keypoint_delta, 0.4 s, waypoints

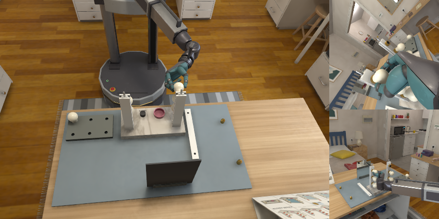R 90 734 613, 17 4 -98, -97 15 -16, 36, tips 17 18 122, 24 69 123, 5 68 123, -8 29 64, -17 31 57. Base. Camera 973, 4 83 56, 100 -5 0

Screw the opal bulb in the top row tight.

R500508500472465496529510504t502533489i498482495m501483494r500500499l501500501 B500500500
